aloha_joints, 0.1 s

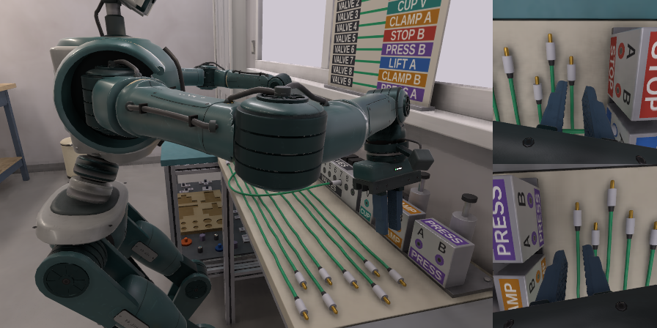R joints 87 57 -88 97 -103 92 -62, 495 -336 888, 7 -18 -98, -98 -21 -3, 20. L joints 84 51 -87 98 76 -93 124, 493 286 870, 7 18 -98, 97 -23 3, 20. Torso joints 333. Base. Camera 140 -765 1184, 20 92 -34, 98 -22 0
[1.458, 0.886, -1.524, 1.713, 1.323, -1.623, 2.168, 0.18, 1.513, 0.987, -1.544, 1.687, -1.789, 1.613, -1.080, 0.18, 0.333, 0.000, 0.000, 0.000]

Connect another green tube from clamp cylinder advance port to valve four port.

[1.439, 0.896, -1.519, 1.707, 1.304, -1.631, 2.301, 0.18, 1.476, 1.021, -1.553, 1.649, -1.822, 1.580, -0.993, 0.18, 0.333, 0.000, 0.000, 0.000]
